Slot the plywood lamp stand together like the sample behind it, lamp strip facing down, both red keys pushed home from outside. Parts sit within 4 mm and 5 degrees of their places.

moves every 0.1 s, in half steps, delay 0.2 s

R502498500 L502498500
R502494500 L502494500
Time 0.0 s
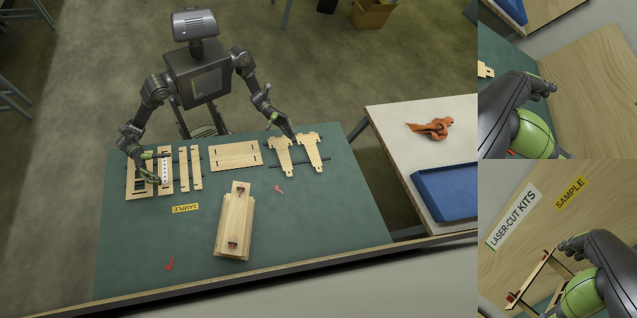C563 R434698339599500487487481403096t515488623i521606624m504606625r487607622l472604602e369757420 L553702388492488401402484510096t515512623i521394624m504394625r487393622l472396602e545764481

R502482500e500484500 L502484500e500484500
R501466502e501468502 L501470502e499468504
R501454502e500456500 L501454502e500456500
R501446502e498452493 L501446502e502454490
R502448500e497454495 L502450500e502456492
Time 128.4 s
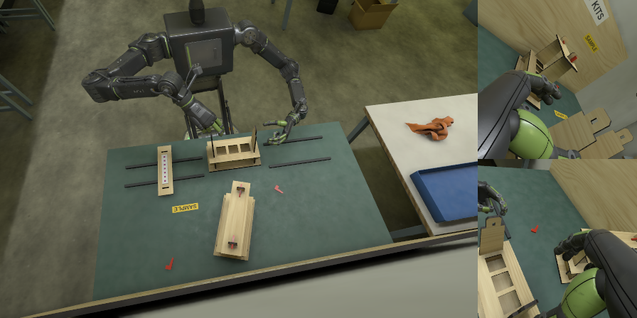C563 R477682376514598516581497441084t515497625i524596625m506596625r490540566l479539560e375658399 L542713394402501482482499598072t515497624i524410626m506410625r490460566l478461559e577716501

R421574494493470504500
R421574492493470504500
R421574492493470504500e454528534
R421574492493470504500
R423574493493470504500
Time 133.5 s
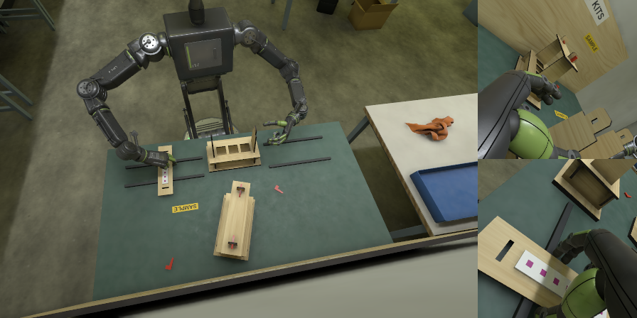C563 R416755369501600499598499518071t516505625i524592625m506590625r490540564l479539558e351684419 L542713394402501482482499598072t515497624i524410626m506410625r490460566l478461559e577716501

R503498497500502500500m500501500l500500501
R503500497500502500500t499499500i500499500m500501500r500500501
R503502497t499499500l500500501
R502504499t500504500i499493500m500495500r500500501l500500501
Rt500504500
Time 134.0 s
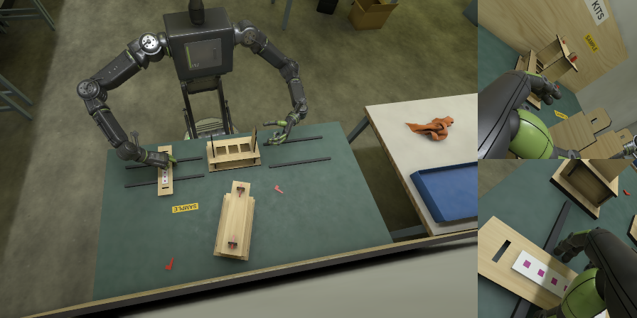C563 R417756368501600499599499516077t515501625i524594625m506593625r490540565l479539559e352684419 L542713394402501482482499598072t515497624i524410626m506410625r490460566l478461559e577716501

R500500502t500504500i500493500m500495500
R500500502t500504500i500496500m500496500
R500500502500502500500t500501500i500498501m500499500
Rt500507500i499496500m500497499r500500499l500500499
Rt501514500i499493500m500494499r500500497l501500497
Rt501518499i499491500m500492499
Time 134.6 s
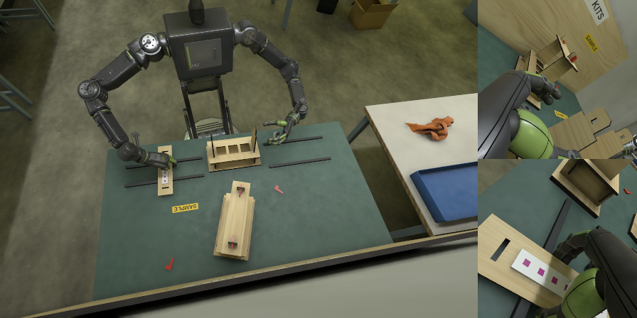C563 R417757368501600499599500516068t515504624i524587625m506587625r490540566l478539559e352685418 L542713394402501482482499598072t515497624i524410626m506410625r490460566l478461559e577716501

Rr500500497l501501497
Rt501519499i500489500m500491499r500500497l501501497
Rt501518499
R500496502r500500497l500500498 L500496500t500506500i500494500m500494500
R500492502l500500498 L497486495498502501500t500508500i500492500m500492500
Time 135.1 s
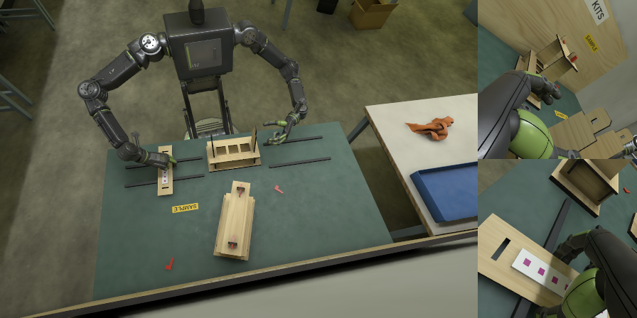C563 R417757368500600499599500515065t515506624i523586625m507586625r490540562l479540555e352685419 L542713394402501482482499598072t515497624i524410626m506410625r490460566l478461559e577716501

R502486500r500501497l500500498 L495474488493504504500
R502474500 L489452477487504509500
R506460501500502498500 L486430465482506512500
R516444502501508496500m499491499r499501499l500501499 L482414456478508515500
R530432504504512493500 L481406452475510516500
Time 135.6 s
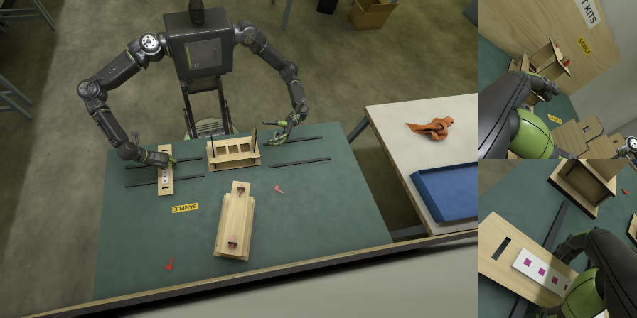C563 R417753368501600500599499515065t515506624i524586625m507586625r491541557l479540552e351683419 L540705390401495485485505599088t515505624i524402626m506402625r490460566l478461559e575718493

R547422504505518487500e496478499 L480402449475510516500
R559414505508524484500r500502499l500501499e496476499 L479402451475508516500
R563412506508528484500 L477404453477508517500e457494408
R564410506509528482500 L474410456479508517500
R566408507507528481500 L468422465482506514500
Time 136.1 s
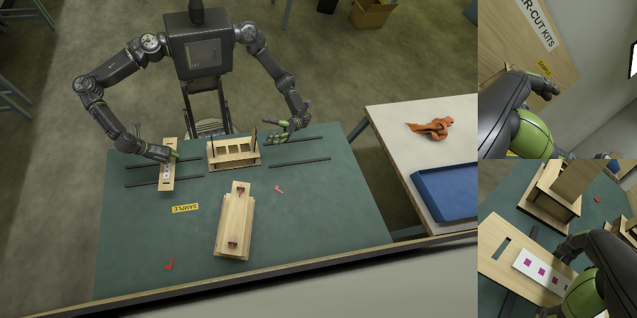C563 R427736368510599503600490502065t515506624i524586625m506586625r490542556l478541551e350679419 L536683378402480495491523597088t515505624i524402626m506402625r490460566l478461559e569718475

R566410507509528482500 L467440477487504509500
R566410507509528482500 L471462491493502504500
R566410509509528482500 L480480499
R568410509507528481500e515476481 L489492503
R568410507507528481500e518470478
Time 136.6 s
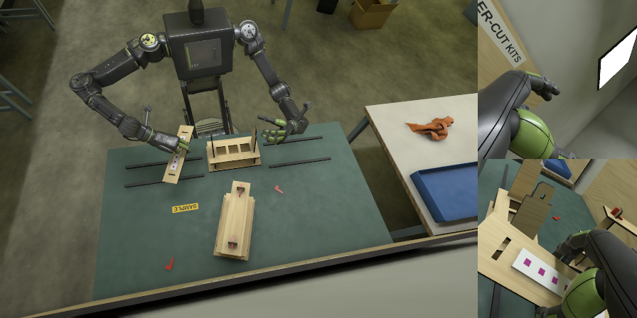C563 R445713369527596506594476475065t515506624i524586625m506586625r490543556l478542551e351675418 L529665370405470504493536593088t515505624i524402626m506402625r490460566l478461559e560716458

R566412507509528482500
R564412506509526482500
R566418507509526480500
R566426507512526476500
R566438507515522475500
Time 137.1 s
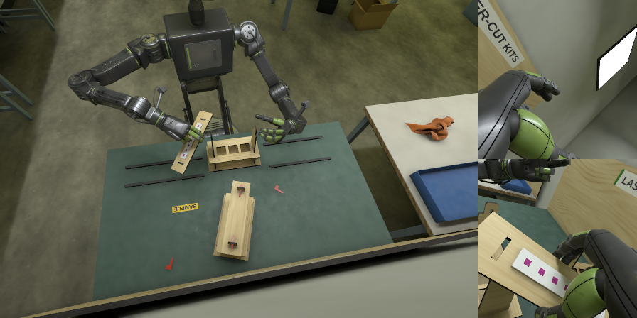C563 R463689371544590504579464451065t515506624i524586625m506586625r490543556l478542551e355668412 L527664370405470504493536593088t515505624i524402626m506402625r490460566l478461559e560717458

R565448504516520471500
R565456504516518469500
R565460504516518469500
R565460504516518469500
R565462502516518469500
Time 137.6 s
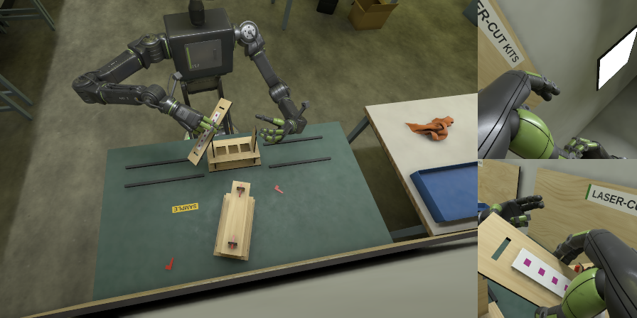C563 R482673371564576505558456432065t515506624i524586626m506586625r490543556l478542551e365665405 L527664370405470504493536593088t515505624i524402626m506402625r490460566l478461559e560717458

R565460502517518467500
R565460502517518467500
R565460504517518467500
R565460504516518469500
R559464503516516471500
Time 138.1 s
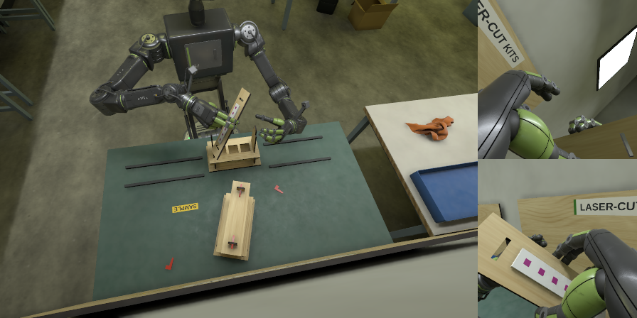C563 R501662371584555503533454417065t515506624i524586626m506586625r490543556l478542551e380673397 L527664370405470504493536593088t515505624i524402626m506402625r490460566l478461559e560717458

R551468503513514474500e577532491
R536476503509510482500e555522496
R522482504505506487500e535514499
hold
hold
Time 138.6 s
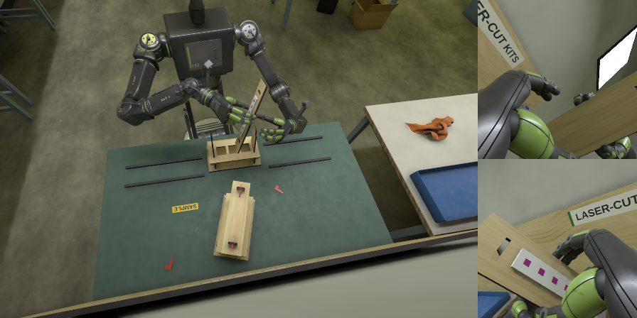C563 R516653372594533497511461409065t515506624i524586626m506586625r490543556l478542551e400682393 L528664370405470504492536593088t515505624i524402626m506402625r490460566l478461559e560716458

R497498503
hold
hold
hold
hold
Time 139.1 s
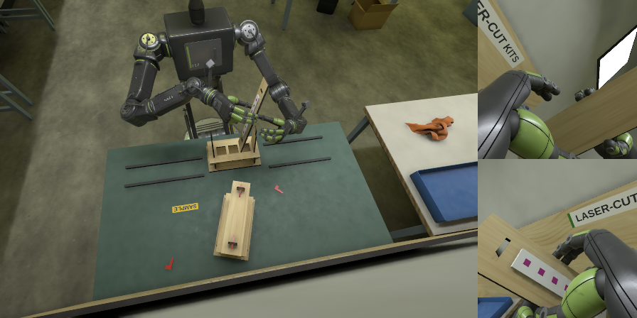C563 R517653372595531496509462408065t515506624i524586626m506586625r490543556l478542551e402683393 L527664370405470504493536593088t515505624i524402626m506402625r490460566l478461559e560716458

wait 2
L493494504498500500500
L486492505
L478492505499498498500
L472490505499496498500
L467488506
L470488505498498500500
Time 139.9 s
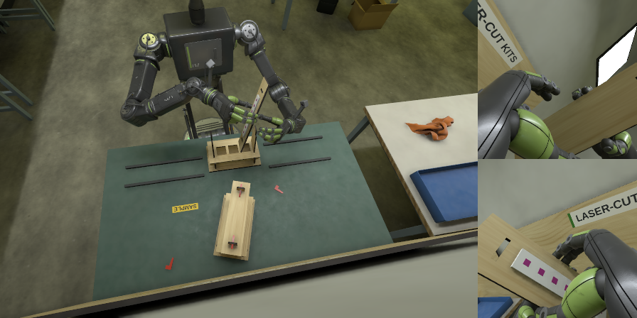C563 R518653372595531496509462408065t515506624i524586626m506586625r490543556l478542551e402683393 L524663370404471503492537592088t515505624i524402626m506402625r490460566l478461559e559717459

Ri498490499m501492499 L476490504
L484492504
L491496502
R497498503
hold
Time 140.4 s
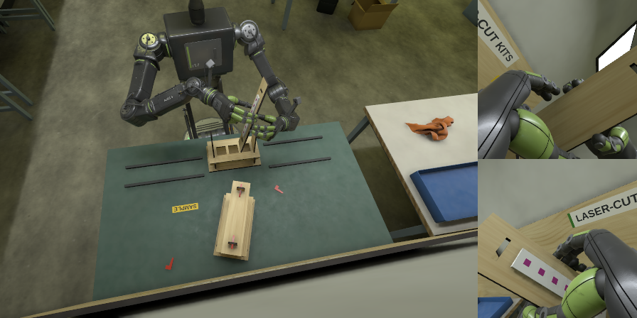C563 R517653372595531496509462408065t515506624i523586625m507586625r490543556l478542551e402683393 L519661371404471503491538592088t515505624i524402626m506402625r490460566l478461559e558718458

Lt500494500i500505500m500506500
Lt500488500i500511500m500512500
Lt500489500i500511500m500512500
Lt500489500i500510500m500510500
Lt500502500i500504500m501500500
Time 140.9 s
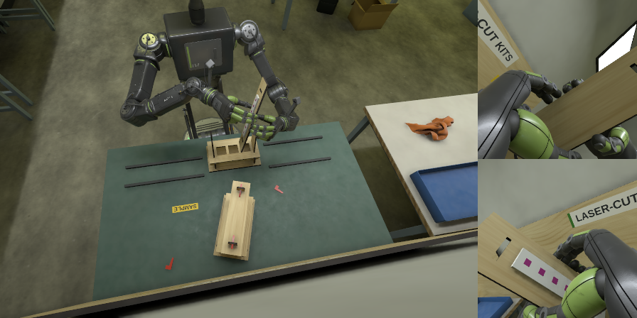C563 R517653372595531496509462408065t515506624i523586625m507586625r490543556l478542551e402683393 L518661370404471503491538592071t515496625i524410626m506410625r490460566l478461559e558718458

Lt500495500i500501500m500502500
Lt500486500i500504500m500506499r500500498l501500498
Lt501476498i499509499m499511498r500500497
Lt501476498i499510500m500511498r500500497l501500497
Lt501475497i499512499m500513498r500500497
Lr500500497l501500498
Lr500500497l500500498
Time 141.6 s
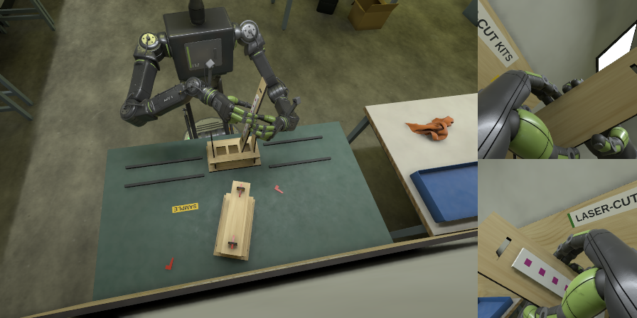C563 R517653372595531496509462408065t515506624i523586625m507586625r490543556l478542551e402683393 L518661370404471503491538592065t515493625i523413625m506414625r490460563l479461557e558718458

Lr500500497l500500498
hold
Lr500499497l500499498
hold
hold
Lt502476498r500499499l500499499
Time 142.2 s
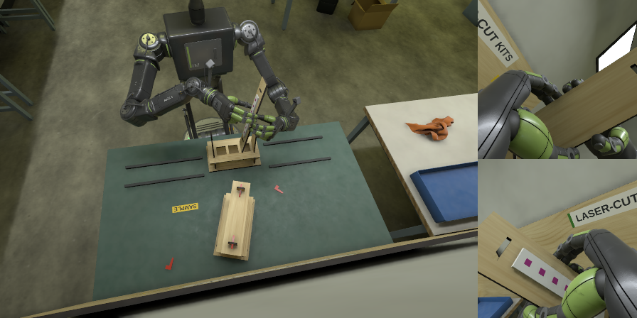C563 R517653372595531496509462408065t515506624i523586625m507586625r490543556l478542551e402683393 L518661370404471503491538592065t515493624i523414625m506414625r490460559l479460553e558718458

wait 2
Rt501510500i500495500m499496500 Lr500499499l500499499
Rt499500500i500499500m500499500
Rt500498500i500502500m500502500
Rt500496500i500504500m501504500 Lr499499499
Rt500492500i500511500m500510500r500499502l500499501
Ri500509500r500497503l501498505
Rt500496500i500505500r500498506l500499504
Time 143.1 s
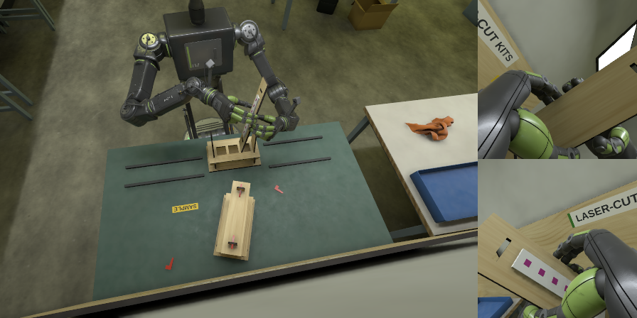C563 R517653372595531496509462408072t515502624i523589625m507589625r490543556l478542551e402683393 L519661370404471503491538592065t516494624i523414625m506414625r490458556l478458551e558718458

Rr500499504l501498504
Rt500501500l500499504
Rr500500502l501499504
R496498501i501500500r500500502
R493496502r500500502
